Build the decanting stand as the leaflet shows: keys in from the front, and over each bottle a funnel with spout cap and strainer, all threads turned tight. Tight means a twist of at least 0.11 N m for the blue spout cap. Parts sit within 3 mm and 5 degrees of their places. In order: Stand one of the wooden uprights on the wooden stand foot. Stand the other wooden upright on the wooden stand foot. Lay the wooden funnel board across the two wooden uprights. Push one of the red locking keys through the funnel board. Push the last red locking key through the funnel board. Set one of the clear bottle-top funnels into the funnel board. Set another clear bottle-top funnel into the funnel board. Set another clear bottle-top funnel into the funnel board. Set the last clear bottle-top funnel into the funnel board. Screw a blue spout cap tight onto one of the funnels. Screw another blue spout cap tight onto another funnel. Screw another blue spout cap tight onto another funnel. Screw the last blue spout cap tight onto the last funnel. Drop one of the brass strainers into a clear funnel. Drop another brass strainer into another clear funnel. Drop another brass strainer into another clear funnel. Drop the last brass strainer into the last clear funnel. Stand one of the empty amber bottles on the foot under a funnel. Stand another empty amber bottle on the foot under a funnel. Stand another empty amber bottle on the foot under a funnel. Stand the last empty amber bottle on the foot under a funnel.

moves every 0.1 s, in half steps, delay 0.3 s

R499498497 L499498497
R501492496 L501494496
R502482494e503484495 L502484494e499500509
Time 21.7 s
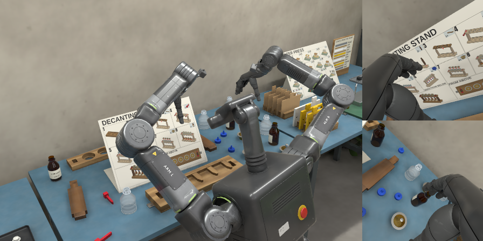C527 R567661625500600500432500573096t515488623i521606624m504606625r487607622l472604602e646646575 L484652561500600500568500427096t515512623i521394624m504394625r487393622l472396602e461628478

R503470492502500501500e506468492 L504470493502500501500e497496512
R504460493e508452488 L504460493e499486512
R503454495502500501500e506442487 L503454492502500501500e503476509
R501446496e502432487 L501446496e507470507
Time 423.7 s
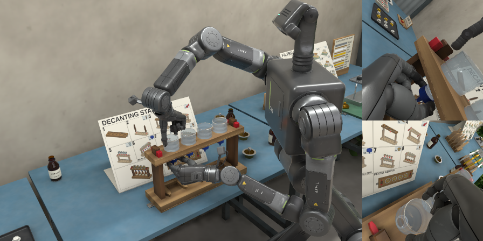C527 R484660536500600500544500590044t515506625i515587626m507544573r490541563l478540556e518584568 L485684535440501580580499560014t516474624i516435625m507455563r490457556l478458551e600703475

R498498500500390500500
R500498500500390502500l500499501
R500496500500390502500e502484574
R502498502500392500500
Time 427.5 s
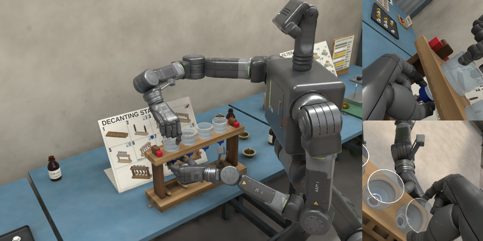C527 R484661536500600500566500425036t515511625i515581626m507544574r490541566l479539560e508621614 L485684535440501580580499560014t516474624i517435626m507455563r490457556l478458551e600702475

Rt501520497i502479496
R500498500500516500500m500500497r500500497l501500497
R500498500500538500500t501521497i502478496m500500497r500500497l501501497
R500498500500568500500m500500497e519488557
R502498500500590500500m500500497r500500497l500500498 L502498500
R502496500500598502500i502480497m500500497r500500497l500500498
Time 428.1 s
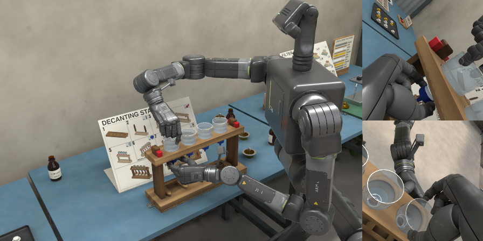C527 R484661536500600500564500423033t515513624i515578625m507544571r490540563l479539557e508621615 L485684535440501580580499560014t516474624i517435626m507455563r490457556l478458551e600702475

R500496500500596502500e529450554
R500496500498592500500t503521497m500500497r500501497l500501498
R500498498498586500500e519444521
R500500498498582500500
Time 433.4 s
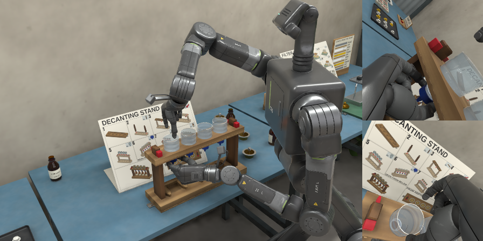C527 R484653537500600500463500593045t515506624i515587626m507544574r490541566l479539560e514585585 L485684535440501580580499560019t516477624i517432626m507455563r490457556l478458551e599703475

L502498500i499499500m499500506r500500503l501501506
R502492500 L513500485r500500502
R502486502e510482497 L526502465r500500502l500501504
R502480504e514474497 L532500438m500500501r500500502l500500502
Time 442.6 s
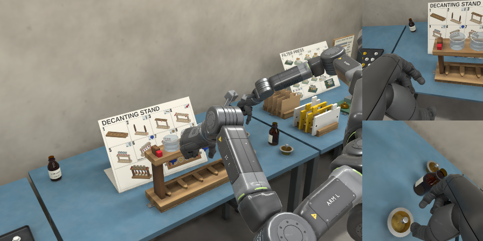C527 R567701642500600500444500583016t515525624i515568626m507544575r490540566l479539560e652620611 L508639474519591538590500456026t515482624i515425626m506457574r490459566l478461559e543629376

hold
R500498496
R497498495
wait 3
R502516499
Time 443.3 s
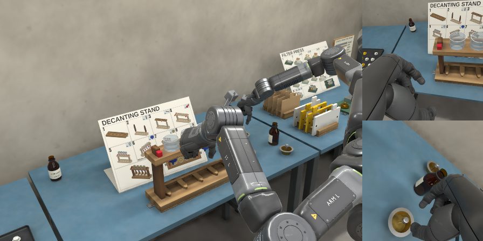C527 R566701642500600500444500583016t515525624i515568626m507544575r490540566l479539560e652620611 L508639474519591538590500456026t515482624i515425626m506457574r490459566l478461559e543629376

R503534501
R504548500
R502548499
R502542499
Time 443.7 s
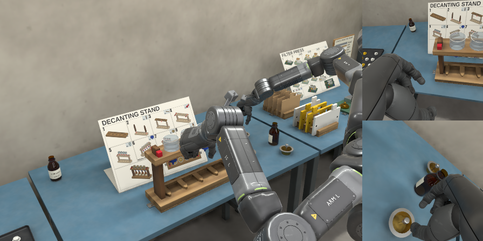C527 R566702642500600500444500583016t515525624i515568626m507544575r490540566l479539560e651620611 L508639474519590538590500456026t515482624i515425626m506457574r490459566l478461559e543629376

R502532499
R501518497500500500500
hold
hold
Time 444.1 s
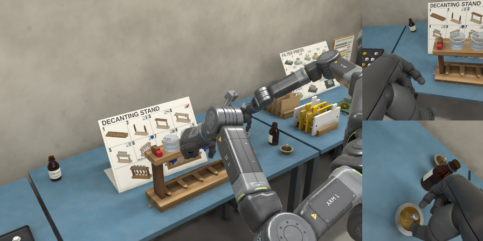C527 R567712642500600500444500583016t515525624i515568626m507544575r490540566l479539560e648624611 L508639474519591538590500456026t515482624i515425626m506457574r490459566l478461559e543629376

hold
Rt500505500i500494500
hold
Ri500493499
Rt500504500i501493500
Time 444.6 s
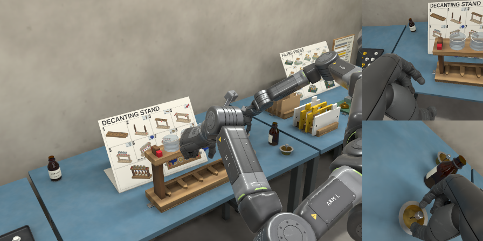C527 R567714642500600500444500583016t515525624i515568626m507544575r490540566l479539560e648625611 L508639474519590538590500456026t515482624i515425626m506457574r490459566l478461559e543629376

hold
Rt500503500i501495500
Rt500504500i501494500
Rt500500499i500498499
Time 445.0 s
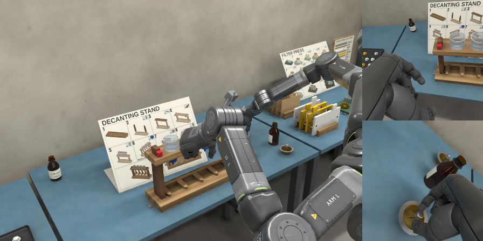C527 R567714642500600500444500583006t515531624i516560626m507544575r490540566l479539560e648625611 L508639474519590538590500456026t515482624i515425626m506457574r490459566l478461559e543629376

Rt501505498i501493497m500500499r500501499l500500499
Rt501511496i502489495m500500497r500500497l500500497
R500498500t501515496i502487495l501500497
Rm500500497r500500497
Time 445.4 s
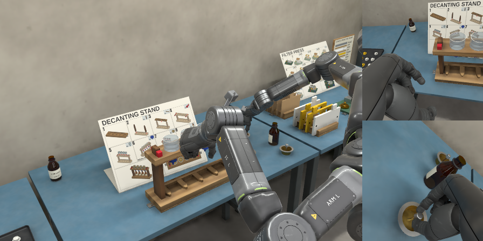C527 R567714642500600500444500583004t515531624i516556626m507544575r490540566l479539560e648625611 L508639474519590538590500456026t515482624i515425626m506457574r490459566l478461559e543629376

R502484499m500500497r500500497l501501498
R501462497t502513496i502487495m500500497l501500498e510482502
R495436489500498500500m500500497r500500497l500500498e514470502
R485420474500494500500m500500497r500500497l500500498
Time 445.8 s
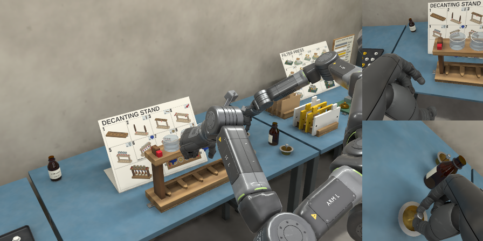C527 R566714642500600500444500583001t515533624i516556625m507544571r491540562l479539557e647625611 L508639474519591538590500456026t515482624i515425626m506457574r490459566l478461559e543629376

R476412461500490500500
R470410448500486500500m500500497r499501498l500501498
R467414443500484500500
R464412442500484500500m500500497l500501498e496468497
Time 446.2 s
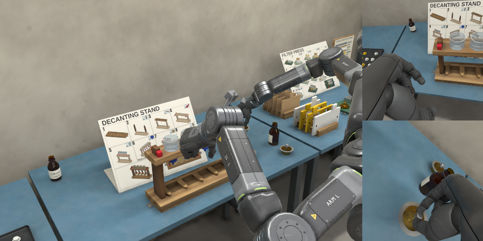C527 R564701638500600500442500582001t515533624i516556625m507544567r491540559l479540554e650620611 L508639474519590538590500456026t515482624i515425626m506457574r490459566l478461559e543630376

R466412441499484498500r500501499e485464496
R465412444500486500500
R467414443500486500500m500501499r500501499l500501499
R467412443500484500500
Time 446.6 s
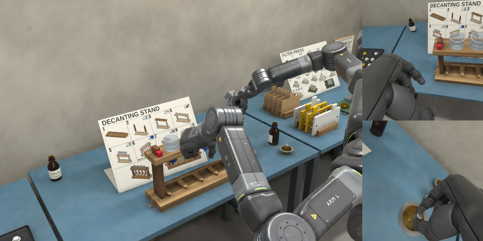C527 R558683627500600500434500575002t515533624i516556625m507544564r490541557l478541552e651615611 L508639474519590538590500456026t515482624i515425626m506457574r490459566l478461559e543630376

R467412443500484500500
R465414444500486500500r500502499e471462490
R464416440500484500500e467458487
R463416438500484500500e466458486
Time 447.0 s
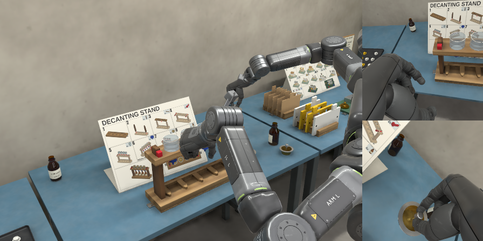C527 R551666615500600500426500567002t515533624i516556625m507545563r490542556l478542551e648608610 L508639474519590538590500456026t515482624i515425626m506457574r490459566l478461559e543629376

R459426431498482501500e461464484
R456442424497480499500e453468481
R451458415500478500500e445472478
R448474412500476500500e440482478
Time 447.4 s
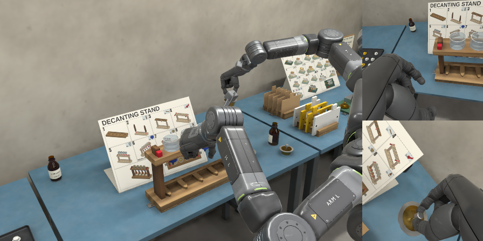C527 R543649603500600500419500559002t515533624i516556625m507545563r490543556l478542551e642600607 L508639474519590538590500456026t515482624i515425626m506457574r490459566l478461559e543629376

R447490410500476500500e438484475
R447498410500476500500
R445498407499474503500
R445496407498474501500
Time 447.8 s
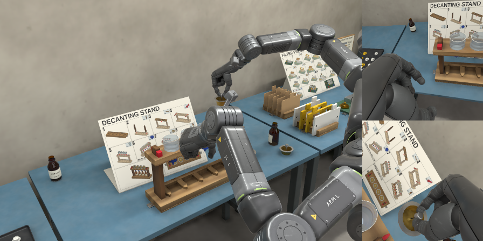C527 R532641586500600500411500545002t515533624i516556625m507545563r490543556l478542551e631595603 L508639474519590538590500456026t515482624i515425626m506457574r490459566l478461559e543629376

R450502413500476500500e438496464
R456510421500480500500e445498465
R470522444499486503500e459506476
R486532471499492503500
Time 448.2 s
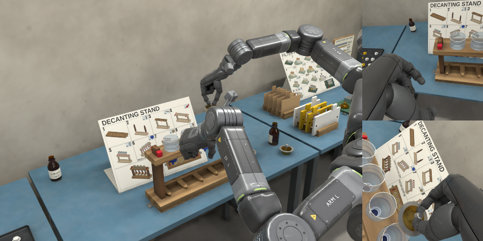C527 R521641566501600500404501528002t515533624i516556625m507545563r490543556l478542551e617593597 L508639474519590538590500456026t515482624i515425626m506457574r490459566l478461559e543630376

R497530495
R504518503
hold
hold
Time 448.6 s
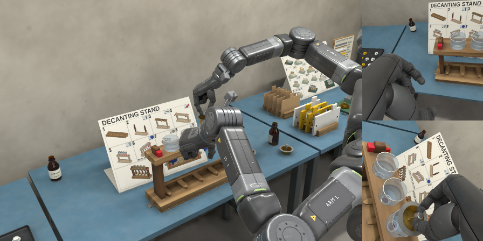C527 R515647556500600500402500519002t515533624i516556625m507545563r490543556l478542551e608594591 L508639473519590538590500456026t515482624i515425626m506457574r490459566l478461559e543629376

hold
R503498501
R504498503
R504498504
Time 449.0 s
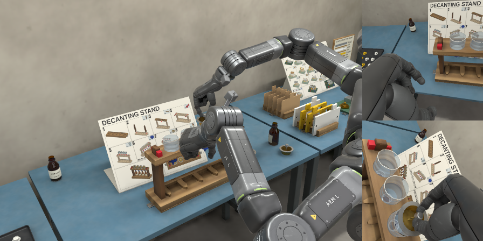C527 R515648556500600500402500519002t515533624i516556625m507545563r490543556l478542551e608595592 L508639474519590538590500456026t515482624i515425626m506457574r490459566l478461559e543629376

R504498504
hold
hold
R503508501
R503518501
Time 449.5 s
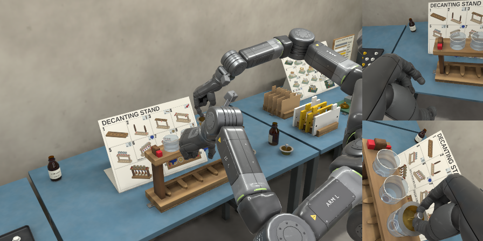C527 R515648557500600500402500519002t515533624i516556625m507545563r490543556l478542551e608595592 L508639473519590538590500456026t515482624i515425626m506457574r490459566l478461559e543629376

R504524503501502502500
R504522503
R503520501
R503518501
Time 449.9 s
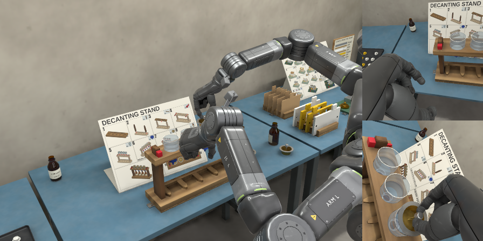C527 R515651557500600500402500519002t515533624i516556625m507545563r490543556l478542551e608596592 L508639473519590538590500456026t515482624i515425626m506457574r490459566l478461559e543629376

R503510501
hold
hold
Rt502510497i501490497
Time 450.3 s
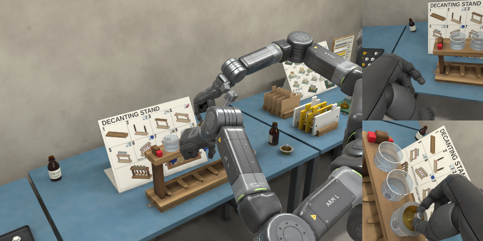C527 R515655557499600500402499520002t515533624i516556625m507545563r490543556l478542551e607598593 L508639474519590538590500456026t515482624i515425626m506457574r490459566l478461559e543629376

R503498501t501503499i501497499
Rt500499500i500501500
Rt500499500
Rt500498500i500502500
Rt500498500i500502500
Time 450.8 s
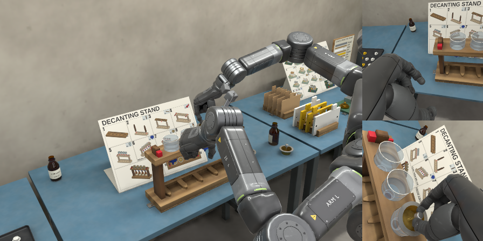C527 R515655557499600500402499520003t515533624i516556626m507545563r490543556l478542551e607599593 L508639473519590538590500456026t515482624i515425626m506457574r490459566l478461559e543629376

Rt500494500i499507500m500500502r500499501l500499501
Rt500493500i499510500m500501504r500499502
Rt500495500m500499506r500498506l501498505
Rt500498500m500497506r500499504l501499503
Rm499498505r500499507l501499506
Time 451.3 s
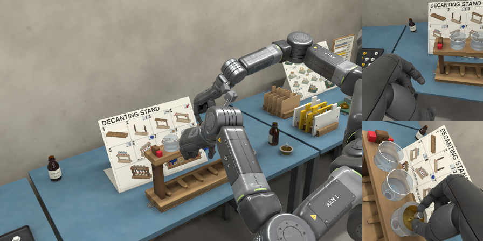C527 R515656557499600500402499520008t515529624i516560626m507545563r490543556l478542551e607599593 L508639473519590538590500456026t515482624i515425626m506457574r490459566l478461559e543629376

Ri500501500m499499504r500499505l500499504
R503494501l500499504
R504474503m500500502
R510454506500496500500m500501502r500500501
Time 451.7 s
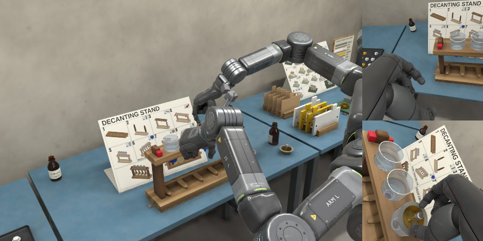C527 R515656557499600500402499520016t515524624i515568626m507543571r490541561l479540555e607599593 L508639473519590538590500456026t515482624i515425626m506457574r490459566l478461559e543629376

R533452526500488500500e542484522
R562468548500478500500e572496542
R580484567500470500500e594510554
R587494571500468500500
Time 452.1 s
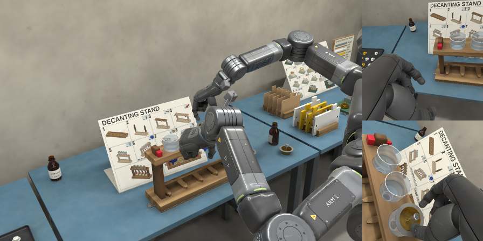C527 R515651557499600500402499519017t515524624i515569626m506543573r490540565l478539559e608597593 L508639473519590538590500456026t515482624i515425626m506457574r490459566l478461559e543629376

R587498573499468498500
R587500571499466498500
R587498571500466500500
R586498569500466500500
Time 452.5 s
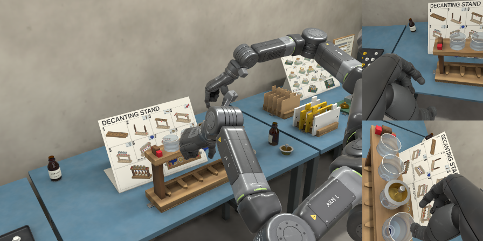C527 R529647569499600500400499501017t515524624i515569626m506544574r490540566l478539559e626598603 L508639474519590538590500455026t515482624i515425626m506457574r490459566l478461559e543629376

R587500571499466498500
R587502571499466498500e577522507
R582520566502468499500
R571540558502470499500
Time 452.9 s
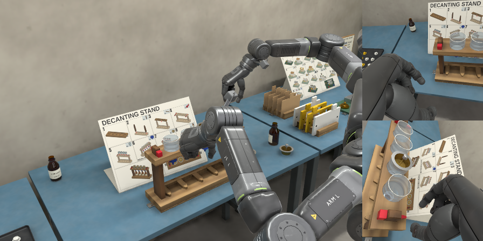C527 R546647584499600500403499477017t515524624i515569626m506544574r490540566l478539559e645606609 L508639474519590538590500456026t515482624i515425626m506457574r490459566l478461559e543629376

R552570541501476497500
R529590523499482498500
R512606510500490500500
R502610504500494500500
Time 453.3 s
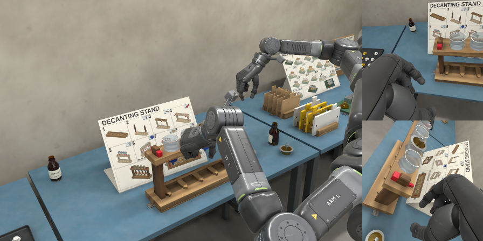C527 R563651598499600500410499456017t515524624i515569626m506544574r490540566l478539559e660612610 L509639474519590538590500456026t515482624i515425626m506457574r490459566l478461559e543629376

R499610498502494499500
R501606497e487520502
R502602499501496502500e483518502
R500592500501496502500
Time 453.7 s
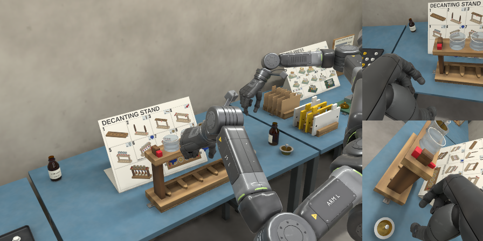C527 R567672601500600499414499448017t515524624i515569626m506544574r490540566l478539559e663618610 L508639474519590538590500456026t515482624i515425626m506457574r490459566l478461559e543629376

R499576498500496500500
R501552497
R502526499
hold
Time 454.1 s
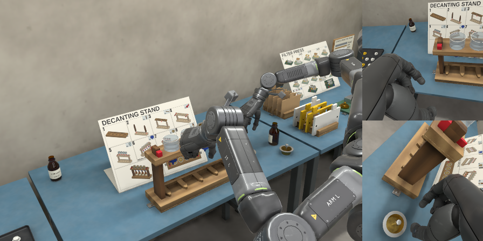C527 R567693601500600500416500445017t515524624i515569626m506544574r490540566l478539559e659623611 L509639474519591538590500456026t515482624i515425626m506457574r490459566l478461559e543630376

R500498500
hold
hold
hold
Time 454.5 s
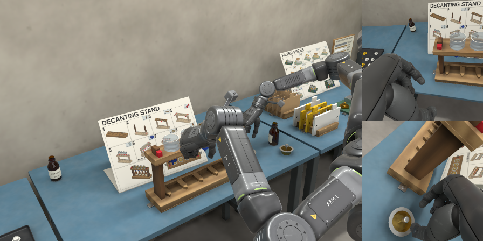C527 R567701601500600500417500445017t515524624i515569626m506544574r490540566l478539559e657625611 L508639474519590538590500456026t515482624i515425626m506457574r490459566l478461559e543630376

R499496498
R498496496
hold
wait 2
R502518499
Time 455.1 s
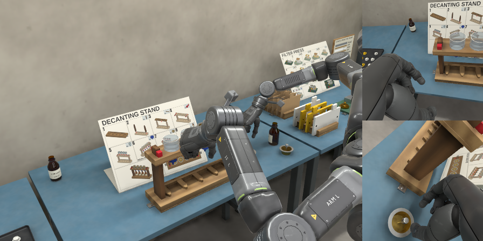C527 R566700600500600500417500445017t515524624i515569626m506544574r490540566l478539559e657625611 L508639474519590538590500456026t515482624i515425626m506457574r490459566l478461559e543630376

R503536501
R503548501
R500548500
R502544499
R502534499
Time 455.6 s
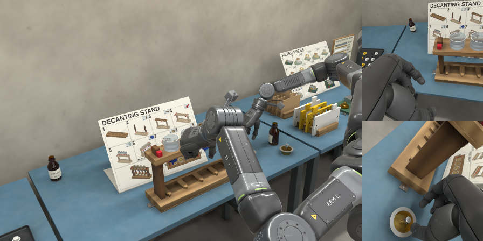C527 R567704601500600500417500445017t515524624i515569626m506544574r490540566l478539559e656627611 L508639474519590538590500456026t515482624i515425626m506457574r490459566l478461559e543630376

R502520499
hold
hold
hold
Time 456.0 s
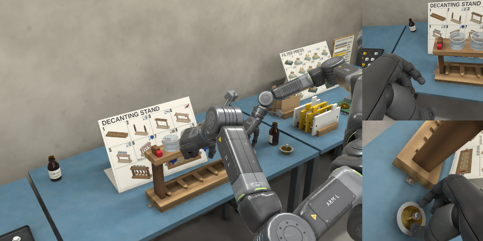C527 R567713601500600500417500445017t515524624i515569626m506544574r490540566l478539559e654631610 L508639474519591538590500456026t515482624i515425626m506457574r490459566l478461559e543630376

Rt500504501i500495500
hold
Rt500505500i500494500
Rt500506500i500494500
Rt500506500i500494500
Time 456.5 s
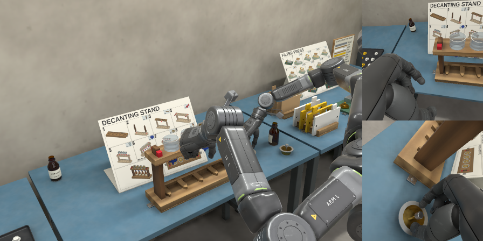C527 R567714601500600500417500445014t515526625i515567626m506544574r490540566l478539559e653631610 L508639474519590538590500456026t515482624i515425626m506457574r490459566l478461559e543630376

Rt500505500i500494500
Rt500505500i501494500
Rt500502500i500496500
Rt500507498i501493498m500500499r500500499
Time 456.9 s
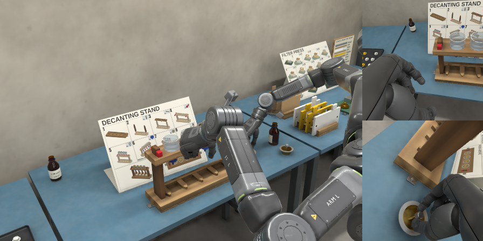C527 R567714601500600500417500445004t515533625i516560626m506544574r490540566l478539559e653631610 L508639474519590538590500456026t515482624i515425626m506457574r490459566l478461559e543630376

Rt501512495i502488495m500500497r500500497l501500498
Rt502516494i503485493
Ri503486494m500500497r500500497l501501497
R499484498t502516495i503485495m500500497r500500497
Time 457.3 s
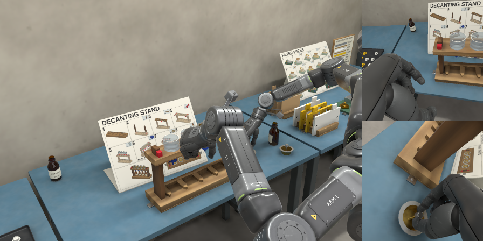C527 R567714601500600500417500445002t515534625i516557626m506544574r490540565l478539559e653631610 L508639474519590538590500456026t515482624i515425626m506457574r490459566l478461559e543630376

R499462498i502485495m500500497l501500498e510476502
R500432500m500500497r500500497l500500498
R502412499
R502396499t502515495m500500497r500500497l500500498
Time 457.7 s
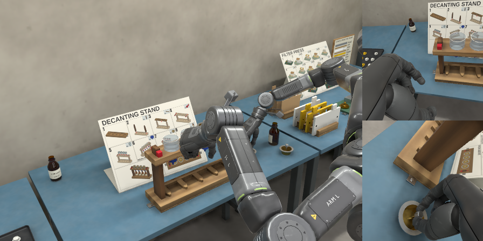C527 R567713601500600500417500445000t515535624i517557626m506544570r490540562l479540556e654631610 L508639474519591538590500456026t515482624i515425626m506457574r490459566l478461559e543630376

R502390499
R500388500m500500497r499501498l500501498
R502388499e513468500
R501388497m500500497l500501498
